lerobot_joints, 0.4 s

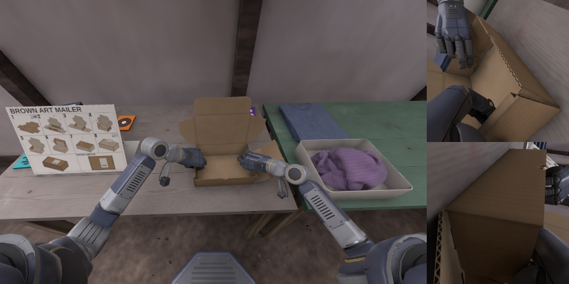R joints 80 39 -98 99 78 -36 -114, 527 -156 51, 85 6 -53, -7 100 0, 20, tips 15 29 124, 24 64 125, 6 64 125, -10 40 66, -21 39 60. L joints 45 36 -68 96 57 -73 -61, 482 76 42, 32 1 -95, -6 100 -1, 8, tips 14 -35 124, 23 -58 124, 6 -58 123, -10 -43 53, -22 -42 51. Torso joints 562. Base. Head 0 48. Camera 110 -1 622, 67 0 -74, 0 -100 0
{"right_j1.pos": 80.4, "right_j2.pos": 38.6, "right_j3.pos": -98.2, "right_j4.pos": 98.6, "right_j5.pos": 77.7, "right_j6.pos": -35.5, "right_j7.pos": -114.1, "right_grip.pos": 21, "right_thumb_x.pos": 14.8, "right_thumb_y.pos": 29.4, "right_thumb_z.pos": 123.8, "right_index_x.pos": 23.7, "right_index_y.pos": 64.1, "right_index_z.pos": 124.9, "right_middle_x.pos": 6.5, "right_middle_y.pos": 64.3, "right_middle_z.pos": 125.2, "right_ring_x.pos": -9.9, "right_ring_y.pos": 40.4, "right_ring_z.pos": 65.9, "right_little_x.pos": -21.4, "right_little_y.pos": 38.9, "right_little_z.pos": 59.8, "left_j1.pos": 44.6, "left_j2.pos": 36.1, "left_j3.pos": -68.2, "left_j4.pos": 96.2, "left_j5.pos": 56.9, "left_j6.pos": -72.6, "left_j7.pos": -61.5, "left_grip.pos": 8, "left_thumb_x.pos": 14.2, "left_thumb_y.pos": -34.5, "left_thumb_z.pos": 123.8, "left_index_x.pos": 23.0, "left_index_y.pos": -57.6, "left_index_z.pos": 123.9, "left_middle_x.pos": 6.1, "left_middle_y.pos": -57.7, "left_middle_z.pos": 123.4, "left_ring_x.pos": -10.0, "left_ring_y.pos": -43.1, "left_ring_z.pos": 53.5, "left_little_x.pos": -22.2, "left_little_y.pos": -41.8, "left_little_z.pos": 51.1, "t1.pos": 562.4, "forward.pos": 0.0, "left.pos": 0.0, "turn_left.pos": 0.0, "pan.pos": 0.0, "tilt.pos": 48.0}

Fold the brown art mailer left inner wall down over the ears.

{"right_j1.pos": 80.5, "right_j2.pos": 38.6, "right_j3.pos": -98.3, "right_j4.pos": 98.7, "right_j5.pos": 77.6, "right_j6.pos": -35.6, "right_j7.pos": -114.1, "right_grip.pos": 21, "right_thumb_x.pos": 14.8, "right_thumb_y.pos": 29.4, "right_thumb_z.pos": 123.8, "right_index_x.pos": 23.7, "right_index_y.pos": 64.2, "right_index_z.pos": 124.9, "right_middle_x.pos": 6.5, "right_middle_y.pos": 64.2, "right_middle_z.pos": 125.1, "right_ring_x.pos": -9.9, "right_ring_y.pos": 40.5, "right_ring_z.pos": 66.0, "right_little_x.pos": -21.0, "right_little_y.pos": 39.3, "right_little_z.pos": 59.5, "left_j1.pos": 44.6, "left_j2.pos": 35.9, "left_j3.pos": -68.3, "left_j4.pos": 96.0, "left_j5.pos": 56.6, "left_j6.pos": -72.9, "left_j7.pos": -60.8, "left_grip.pos": 0, "left_thumb_x.pos": 16.2, "left_thumb_y.pos": -44.5, "left_thumb_z.pos": 120.8, "left_index_x.pos": 23.1, "left_index_y.pos": -53.8, "left_index_z.pos": 123.1, "left_middle_x.pos": 6.1, "left_middle_y.pos": -55.5, "left_middle_z.pos": 123.4, "left_ring_x.pos": -9.9, "left_ring_y.pos": -42.7, "left_ring_z.pos": 55.4, "left_little_x.pos": -21.9, "left_little_y.pos": -42.3, "left_little_z.pos": 51.1, "t1.pos": 562.5, "forward.pos": 0.0, "left.pos": 0.0, "turn_left.pos": 0.0, "pan.pos": -0.1, "tilt.pos": 48.0}
